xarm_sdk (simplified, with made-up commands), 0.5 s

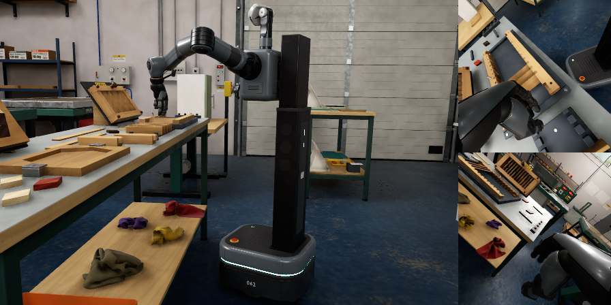R 402 -482 995, 0 1 -100, 87 50 1, 52, tips 17 12 124, 27 81 125, 6 81 125, -16 81 121. L 427 367 934, -15 38 -91, -35 84 41, 14, tips 17 -32 123, 25 -63 124, 6 -62 124, -13 -40 67. Base. Camera -726 1844 1051, 46 -87 -17, -88 -47 2
right.set_servo_cartesian([401.5, -481.7, 994.8, 179.6, -0.3, 120.0])
right.set_gripper_position(463)
right.move_thumb(16.8, 12.3, 123.7)
right.move_index(26.6, 80.9, 124.8)
right.move_middle(5.6, 81.3, 124.6)
right.move_ring(-15.7, 81.4, 121.4)
left.set_servo_cartesian([426.7, 367.4, 934.4, 155.9, 0.0, -157.7])
left.set_gripper_position(121)
left.move_thumb(16.7, -31.9, 123.5)
left.move_index(24.9, -62.5, 124.1)
left.move_middle(5.6, -61.7, 124.4)
left.move_ring(-13.1, -40.1, 66.7)
base.move(0.0, 0.0, 0.0)

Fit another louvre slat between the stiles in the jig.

right.set_servo_cartesian([401.9, -482.0, 994.4, 179.6, -0.2, 120.0])
right.move_thumb(16.9, 11.6, 123.6)
right.move_index(26.8, 81.5, 124.8)
right.move_middle(5.6, 82.0, 124.6)
right.move_ring(-15.8, 81.8, 121.4)
left.set_servo_cartesian([385.2, 452.3, 923.6, 166.5, 0.4, -157.0])
left.set_gripper_position(123)
left.move_thumb(16.9, -32.3, 123.6)
left.move_index(25.4, -62.5, 124.1)
left.move_middle(5.6, -61.6, 124.4)
left.move_ring(-13.2, -40.4, 65.9)
